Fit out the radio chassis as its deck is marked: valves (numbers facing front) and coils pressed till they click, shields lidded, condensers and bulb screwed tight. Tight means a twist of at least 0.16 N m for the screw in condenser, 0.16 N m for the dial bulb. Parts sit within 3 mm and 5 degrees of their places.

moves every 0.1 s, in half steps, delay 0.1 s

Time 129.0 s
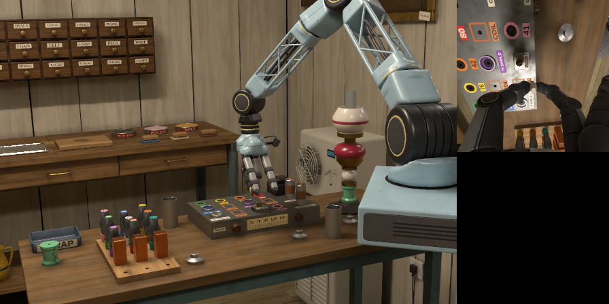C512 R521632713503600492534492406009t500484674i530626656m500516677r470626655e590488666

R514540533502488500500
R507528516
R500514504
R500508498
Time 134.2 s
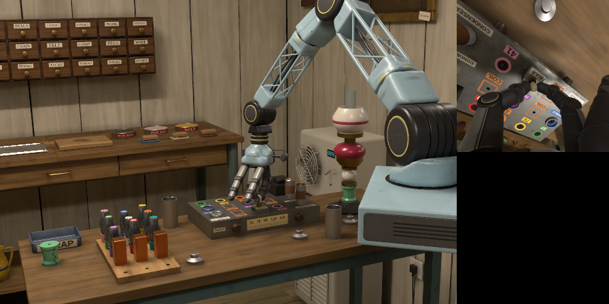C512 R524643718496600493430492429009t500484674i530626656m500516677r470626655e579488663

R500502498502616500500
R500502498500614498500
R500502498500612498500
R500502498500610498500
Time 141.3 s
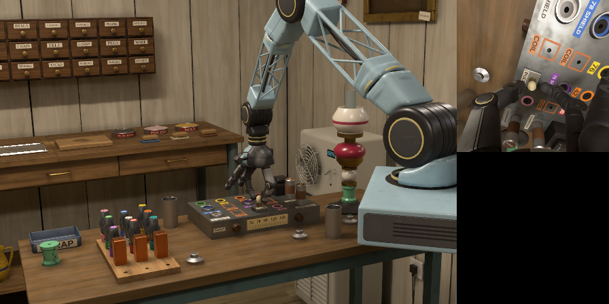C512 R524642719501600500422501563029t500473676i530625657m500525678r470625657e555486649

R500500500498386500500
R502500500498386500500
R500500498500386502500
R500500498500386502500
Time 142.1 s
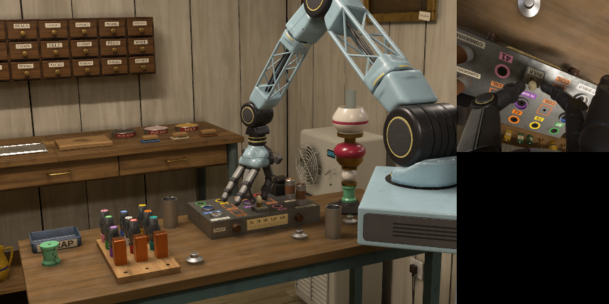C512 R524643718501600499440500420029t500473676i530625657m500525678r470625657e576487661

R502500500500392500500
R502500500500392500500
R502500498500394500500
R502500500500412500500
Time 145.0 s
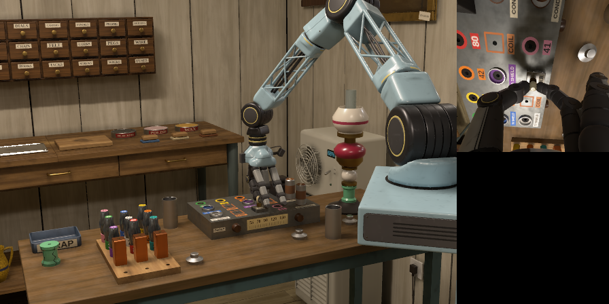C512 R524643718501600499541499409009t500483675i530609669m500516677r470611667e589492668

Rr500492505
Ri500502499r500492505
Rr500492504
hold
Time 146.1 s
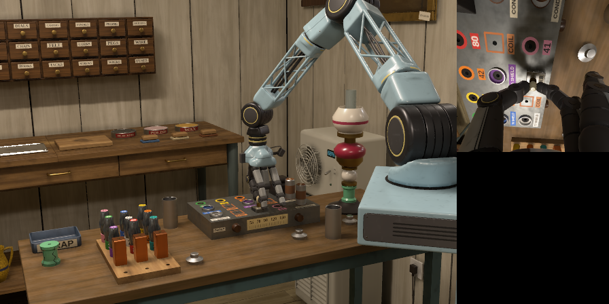C512 R524643718501600499541499409009t500483675i530607671m500515677r470595676e589492668

Ri500511492r500525485
Ri500511492r500524484
Ri500510492r500518486
Ri500511491
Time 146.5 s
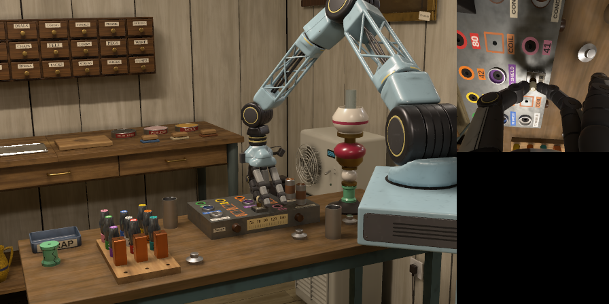C512 R524643718501600499541499409009t500483675i530617664m500515677r470621660e589492668

Ri500509492
hold
hold
hold
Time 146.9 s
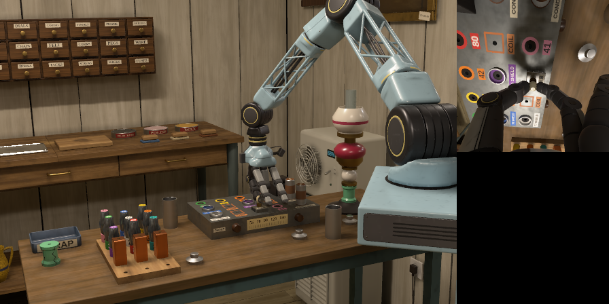C512 R524643718501600499541499409009t500483675i530624658m500515677r470626655e589492668

R502496498500522500500
R500496498500548500500
R500496498500578500500
R500496498500598500500
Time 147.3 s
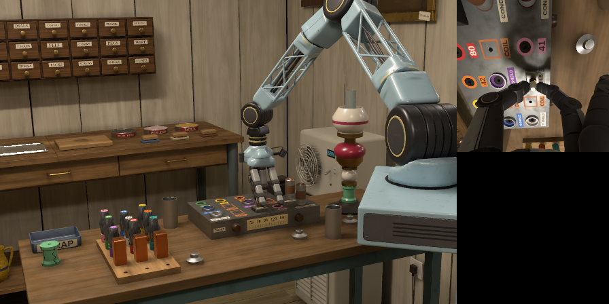C512 R524643718501600499513499401009t500483675i530624658m500515677r470626655e586490666

R500496498500608500500
R500496498500610500500
R500496498502610500500
R498496498502612498500
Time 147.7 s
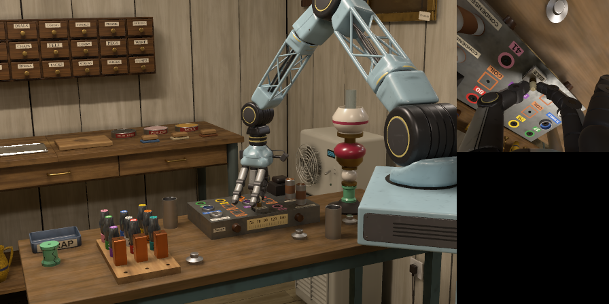C512 R524643718500600499441499419009t500483675i530624658m500515677r470626655e577487661

R498496498500612498500
R498496500500614500500
R498496500500614500500
R498496500500616498500
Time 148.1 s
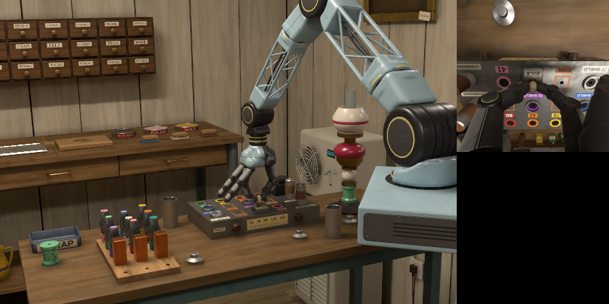C512 R524643718500600498401500486009t500483675i530624658m500515677r470626655e567486656

R498496500500614498500
R498496500502614498500e440500466
R498496502502614498500
R498496502500616498500
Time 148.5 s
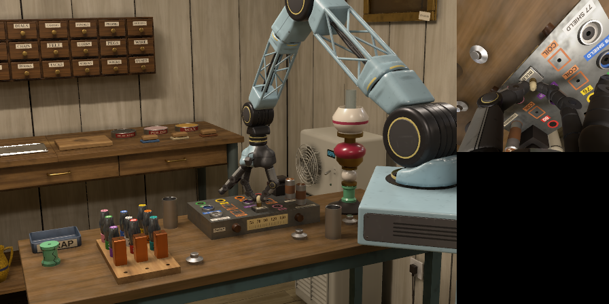C512 R524643718500600498422501562009t500483675i530624658m500515677r470626655e556486650

R500496502500614500500
R500496502500612498500
R500496502500610498500
R500496502500610498500
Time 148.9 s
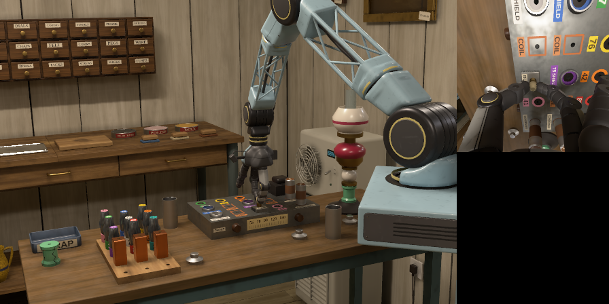C512 R524643718500600498490502599009t500483675i530624658m500515677r470626655e547488645

R500496502502608498500
R502496502500606498500
R502496502500604498500
R502498502500604498500
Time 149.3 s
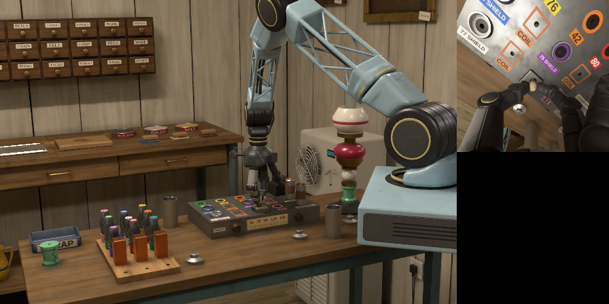C512 R524643718500600498560501580009t500483675i530624658m500515677r470626655e537491639

R502498500500604498500
R502498500500602500500
R502498500500600500500
R502498500500600498500
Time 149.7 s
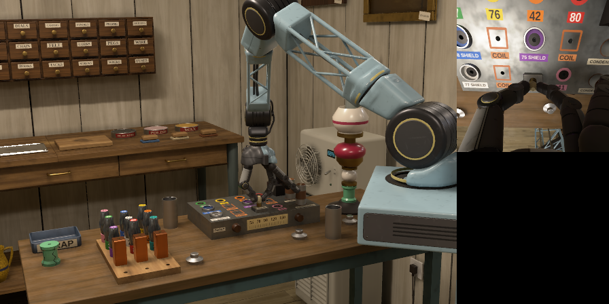C512 R524643718499600499598501520009t500483675i530624658m500515677r470626656e529495634

R502498500500600498500e454530469
R502498498500600498500
R504498498500598500500
R504498498500594500500e456538471
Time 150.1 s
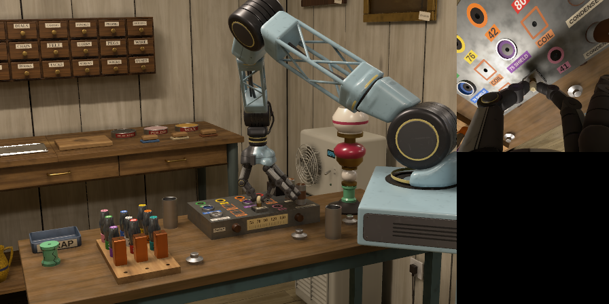C512 R524643719500600499587500451009t500483675i530624658m500515677r470626656e520502628

R502498498500592498500
R502498498500592498500e452548469
R502498498500584498500
R502498498500572500500
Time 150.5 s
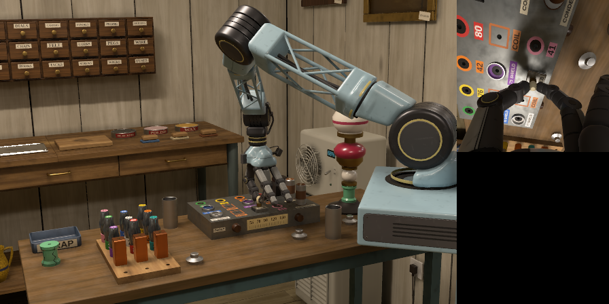C512 R523643719500600499542499409009t500483675i530624658m500515677r470626656e511511623

R502498498500548500500
R506498498500524500500
hold
hold
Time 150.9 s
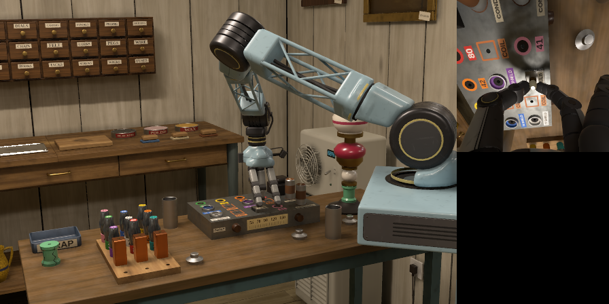C512 R523643718500600499522499402009t500483675i530624658m500515677r470626656e509513622

hold
R504498498t500529484m500457473
R500498498t500509497i500501499m500486495
Rt500499500i500501500m500499500
Rm500501500
Rt500500499
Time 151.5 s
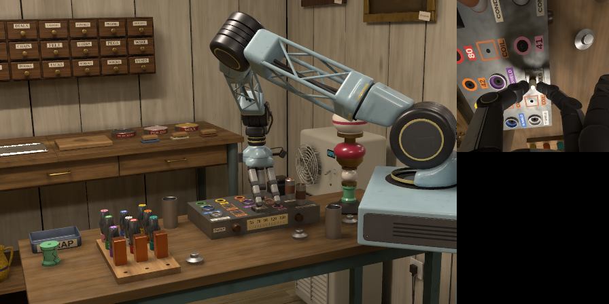C512 R523643718500600499521499402014t500480675i530623658m500517677r470626656e509513622

Rt500500499m500500499
Rt500498499m500502499
Rt500494500m500507500
Rt500492501m500508501r500499501
Rm500506501
Rt500497501
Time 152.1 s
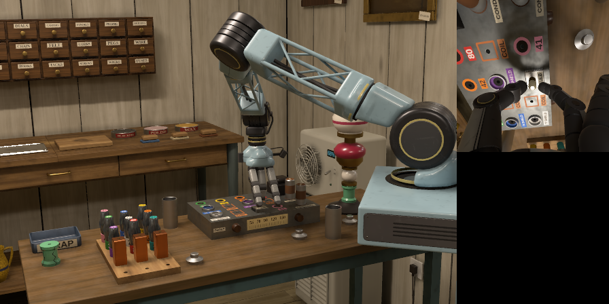C512 R523643718500600499521499402026t500474675i530623658m500523677r470626656e509512622

hold
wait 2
R500502500
hold
hold
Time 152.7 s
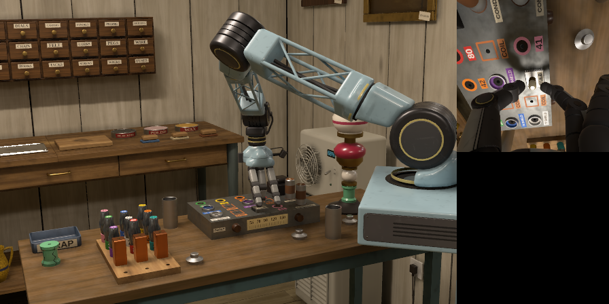C512 R523643718500600499521499402029t500472676i530623658m500525678r470625657e509513622

hold
R492490497500494500500t500498500m500502501
R482480493500486500500t500495500m500506501
R463472482500472500500t500491500m500509500
R444474472500458498500t500490500m500510500e492482464
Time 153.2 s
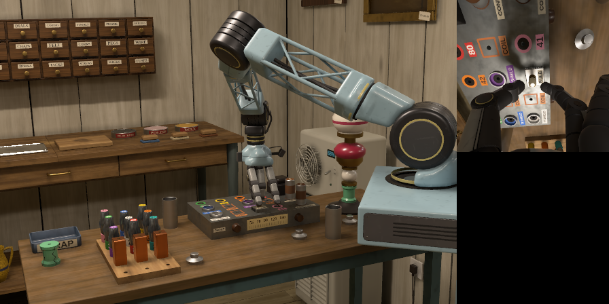C512 R521640717500600499528499404035t500470676i530623658m500528678r470625657e510510619

R426480465500444498500t500493500e489484459
R417486461500438500500e492484462
R415488460498434500500e494484464
R415488458498434498500
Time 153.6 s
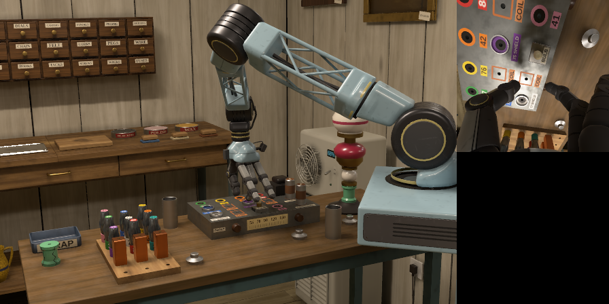C512 R506637710501600499562499422051t500462676i530623658m500536678r470625657e508507611

R411488458500434498500
R411488460500436500500
R415488458498436500500
R415490460498436500500
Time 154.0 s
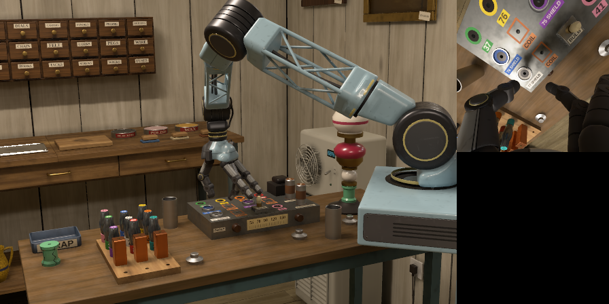C512 R488634702503600500591497458051t500462676i530623658m500536678r470625657e507504605

R413490458500434500500
R413488458500434500500
R413488458500436498500e490502475
R413488458500436498500e490504477
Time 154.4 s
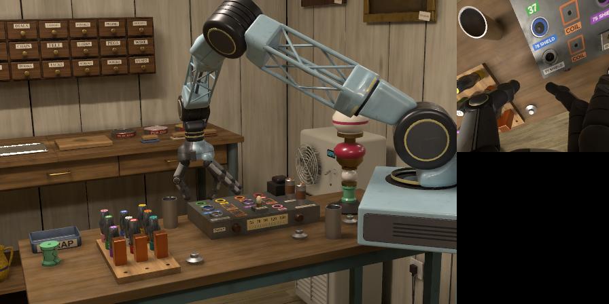C512 R471632693503600500600496504051t500462676i530623658m500536678r470625657e506503600

R413490458500436500500e493504480
R415488460500434500500
R417492461500436500500
R417498461500438500500
